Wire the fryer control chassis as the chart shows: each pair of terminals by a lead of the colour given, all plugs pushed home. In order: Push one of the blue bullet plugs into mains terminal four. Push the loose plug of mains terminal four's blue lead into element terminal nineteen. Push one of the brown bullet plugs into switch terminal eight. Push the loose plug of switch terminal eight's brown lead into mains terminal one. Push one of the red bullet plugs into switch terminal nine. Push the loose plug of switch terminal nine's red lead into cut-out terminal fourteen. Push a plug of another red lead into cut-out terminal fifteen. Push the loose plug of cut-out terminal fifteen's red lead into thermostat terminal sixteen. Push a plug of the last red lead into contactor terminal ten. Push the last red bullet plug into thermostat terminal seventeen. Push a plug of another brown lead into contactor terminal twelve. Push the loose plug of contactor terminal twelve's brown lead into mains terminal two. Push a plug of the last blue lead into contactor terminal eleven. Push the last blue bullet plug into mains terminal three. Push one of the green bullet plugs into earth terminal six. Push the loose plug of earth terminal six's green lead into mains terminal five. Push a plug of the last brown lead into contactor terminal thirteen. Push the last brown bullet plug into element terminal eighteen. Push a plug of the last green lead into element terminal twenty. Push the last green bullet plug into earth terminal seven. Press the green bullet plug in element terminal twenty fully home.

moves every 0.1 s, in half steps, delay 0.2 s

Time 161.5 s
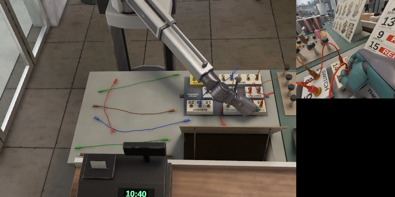C550 R591867530546572552564514425000t523537606i520554600m507532570r492529564l483531556e534822543

R491510502l500500501
Rt499497500i500501501m500500501r500499500
Rt497494499i499506503m500501506r500500505l500500505
Rt495490498i497511504m499502510r500500507l501500508
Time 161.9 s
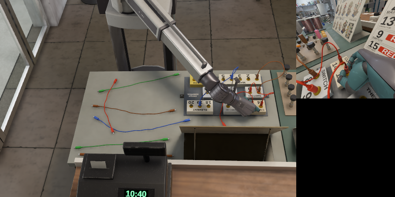C550 R591867530546571553564514425000t524535606i520556601m507532570r492529564l482531556e534822542

Rt495493499i497513505m499502511r500500509l501499508
Rt497499499m500501504r500503512l500501506
R496504501t499501500i500503501m500501503r500503511l500502505
R485488492500502497500t499499500i500501500m500501503r499504510l500501504
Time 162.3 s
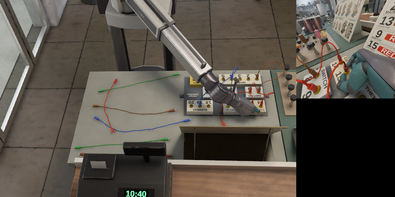C550 R590867530546571553564514425010t518526604i517568605m506534581r492529571l483530563e533822542

R478466482498504494500m500501504r499504508l500501505
R474436478495506494500m500501503r500501501
R476422481491502495500m500501503r500499496
R484426487481494495500
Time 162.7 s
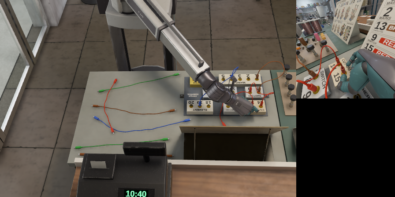C550 R587862527549571550563511423012t517526604i517570606m507535584r491533583l482532569e530820542

R491436492473486496500
R495446497472482497500
R497450497470482499500
R497454497469482500500
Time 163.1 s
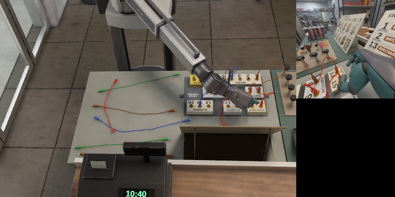C550 R584846525548577541568497427012t517526604i517570606m507536587r491532579l482532570e526807543

R495458497469482500500
R492460496470482501500
R489462493468482503500
R484466490468484503500
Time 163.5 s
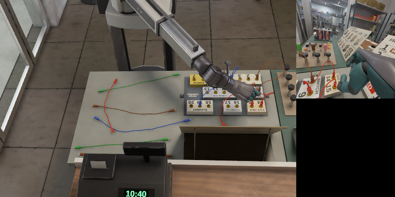C550 R583837524543586528577481440012t517526604i517570606m507536587r491532579l482532570e525798544

R477474488468484503500
R469486484467484504500
R465500482468484506500
R463508481470484507500
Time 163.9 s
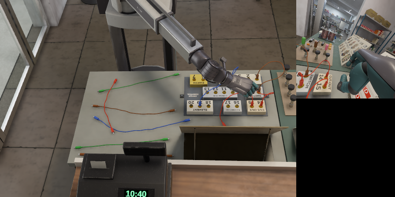C550 R579830521538592511585470457012t517526604i517570606m507536587r491532579l482532570e523791545

R463512481471484509500
R463514481469482510500
R466514481469482510500
R466516481471482511500
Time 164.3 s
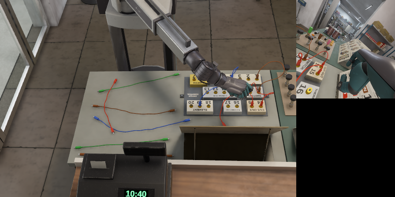C550 R571832516532594493591467475012t517526604i517570606m507536587r491532579l482532570e517791545

R465518482471484511500
R465518482471482511500
R465520482471482511500
R465522482471482511500
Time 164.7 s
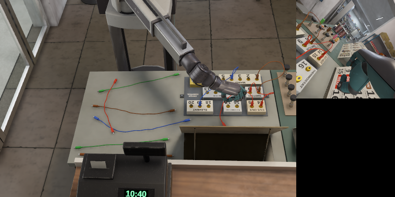C550 R564836512526593475596472496012t517526604i517570606m507536587r491532579l482532570e512793544

R465526482473482512500
R469532484473480512500
R477538488473478515500
R485546492475478513500
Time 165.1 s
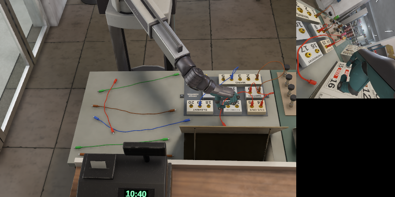C550 R557841508524589460597480513012t517526604i517570606m507536587r491532579l482532570e507796543

R491554495477478514500
R493554498479478512500
R497552500485482510500
R497544500494490508500
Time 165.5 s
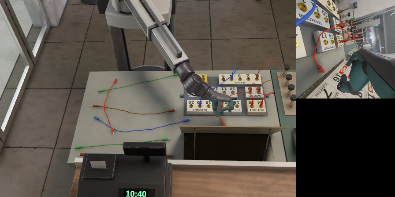C550 R554850506523582447595494532012t517526604i517570606m507536587r491532579l482532570e506804542

R497534500498494504500
hold
R499502498
hold
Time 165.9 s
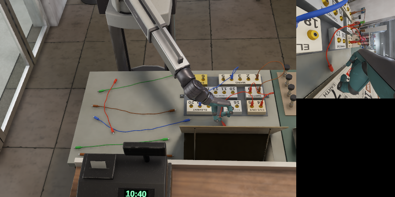C550 R553861505524579444591502542012t517526604i517570606m507536587r491532579l482532570e507811541

hold
R497512500497500500500t500503500i500497500
R499528498496502498500t501505499i501495498m500500499r500499498
R500540500493504495500t500501500i500498500m500501500r500499499
R500546500492504494500t500502499i500497499r500499498
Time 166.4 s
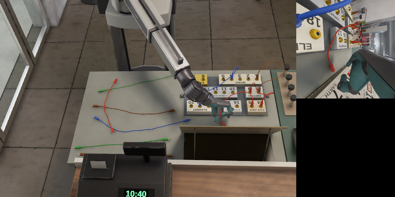C550 R553862505524579443591502542012t517526604i517569606m507536587r491532579l482532570e507813541

R497542500t500507497i501492496m500499497r500499496l501499498
R499534498497502497500t500499500i500499500m499500500r500500499l500500501
R499526498t500498501i499503501
R499516498i499505502m500501502
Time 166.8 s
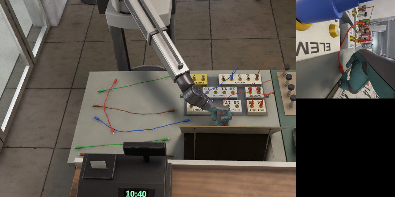C550 R554872505525575439592501539002t517532602i519562603m507536585r491531577l482532569e506822543

R497508500
hold
hold
R500504500501498502500t500502500i500499501
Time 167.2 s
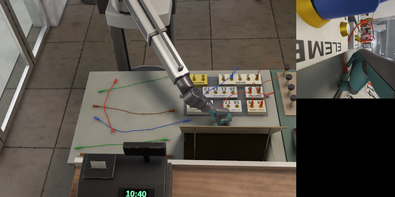C550 R554875505526574438592500539007t517529604i518566604m506536587r491532579l482532570e506826544

Rt500505500i500496500
R498504501504500502500
R497506500i500496500
R496506498501500502500t500502500i501496500
R496506498503500503500t500502500i501496500
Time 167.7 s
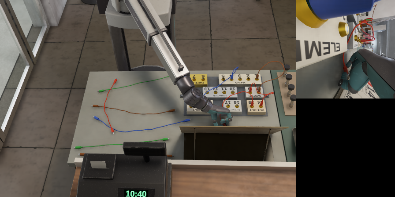C550 R554875505525576440592500539003t517533604i518564604m506536587r491532579l482532570e507826543

Rt500502500i501496499
R497506497501500502500t500503500i501496499
Ri501496500
R496506498501498502500t500501500
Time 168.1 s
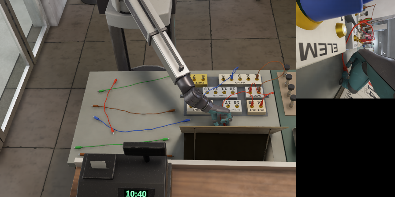C550 R554875506524577441592501539000t517535604i518562604m506536587r491532579l482532570e507825543

Rt500500499i500498500
Rt501504496i501494497m500498496r500499496l501500497
R496502498500500500500t501509494i502490494l502499496
R497484503502502499500m500498496r500499496
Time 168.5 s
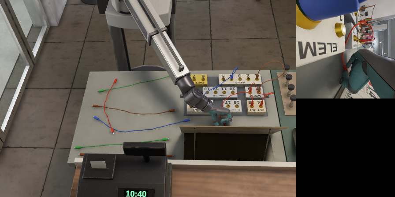C550 R554875506524578442592500539000t517536604i518561604m506536587r491532579l482532570e507825542

R498464507502504496500t502510495i502491496m500498496r500499496l502499496
R499450511512508493500t501507497i501495498m500498496r500499496l501499496
R502446512524512488500t501504498i500497499m500499496r500499496l501499496
R505446509529514489500i500497499m500499496r500499496l501500496
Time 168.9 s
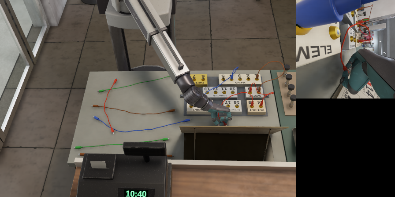C550 R554873506524578442592499538000t517537603i519558602m507534582r491531575l483531566e506822543

R505450506532516489500m500499496r500499496l501500497
R505454506534516488500m500499496r500499496l500500497
R504458507532516489500m500499496r500499496
R505458506534516490500m500500496r500500496l500501498
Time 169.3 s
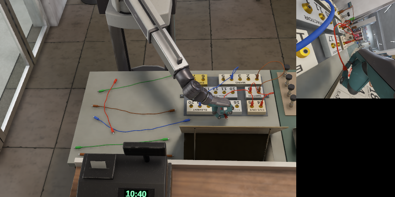C550 R555860509526586457595484526000t518537604i519559604m507532577r491529570l484530560e506812542

R505460506534514490500r500500496
R505462506535514492500
R506462508535514492500m500501498r500500497
R508464509535512495500
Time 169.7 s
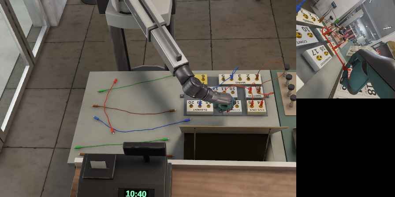C550 R557851512528593477596473509000t518537604i519559604m507532572r492529566l483531557e505806540

R509466511535512495500
R513468513535512495500
R514472514536512496500t501505498i501496498
R518476519537512498500
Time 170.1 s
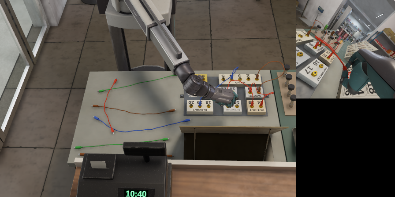C550 R558844514531595496595469493000t518537604i519559604m507533570r492529565l483531556e506800537

R519482523536510499500t501506497i501495497
R520492525537508501500t501505497
R522504523538508502500t501506497
R522514523537508503500t501505497i500496498
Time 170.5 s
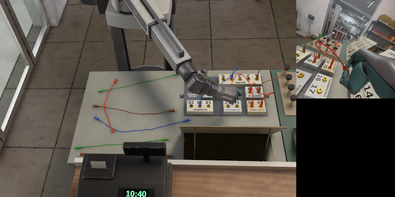C550 R563838519533592519593471476000t518537604i519559604m507533570r492529565l483531556e509797535

R519520520535508505500t501504498
R514528517536508506500
R511534514538508508500
R509538511536508509500
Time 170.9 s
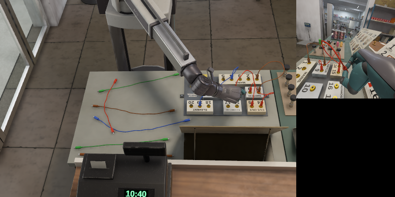C550 R568840526533583545591484462000t518537604i519559603m507533570r492529565l483531556e514801533

R506542508533508509500
R504546507528508508500
R504550507523506509500
R503548503515502506500
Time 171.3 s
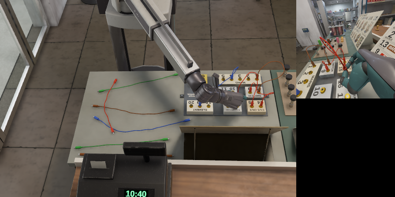C550 R571848530532570564589502454000t518537604i519559603m507533570r492529565l483531556e518810530

R500540500508500504500
R497522500
hold
R499498498
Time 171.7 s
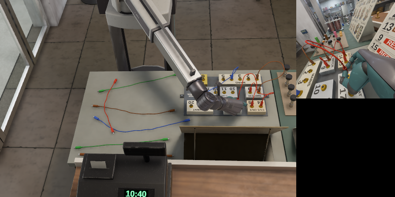C550 R571859531530563572587512452000t518537604i519559603m507533570r492529565l483531556e519820528

hold
hold
hold
R500504500499500496500
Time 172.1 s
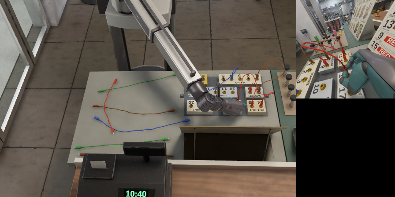C550 R571859531530563572587513453000t518537604i519559603m507533570r492529565l483531556e520820528

R500510500498500491500t501508496i501494497m500500501l501500502
R499512498t501511493i502490494
R499510498t501512493l501500501
R497510500t502513493i502490494
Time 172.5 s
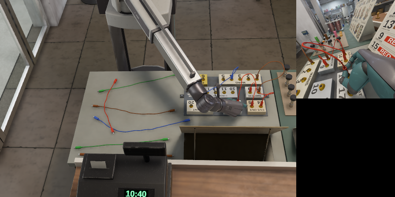C550 R572861531532563571588509453000t518537604i519559603m507533570r492529565l483531557e519822528

R497510500m500500499
R497510500t502514492i502489494
Rt502516489i503487492
Rt502519487i503485490
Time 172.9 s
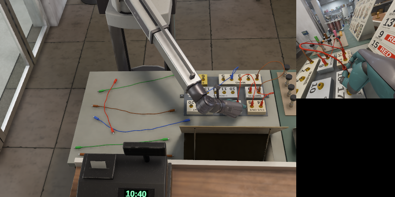C550 R572862531532562571588509452000t518537604i519558603m507533571r492529565l483531557e519824528

R500504500t502521485i502483488
Rt502524483i504482487
Rt503525480i505480485
hold
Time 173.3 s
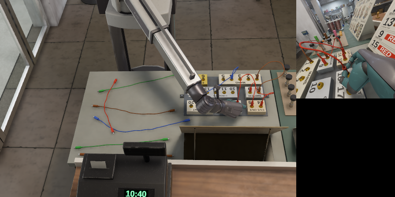C550 R572863531532563571588509452000t519537604i519557602m507533570r492529565l483531557e519824528

hold
R499508498t503526479
R499512498
R497512500
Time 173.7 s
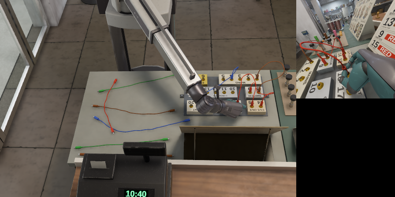C550 R572863531532563571588509452000t520537605i519557602m507533570r492529565l483531557e519824528

hold
hold
R500508500t500526477i504481486
hold
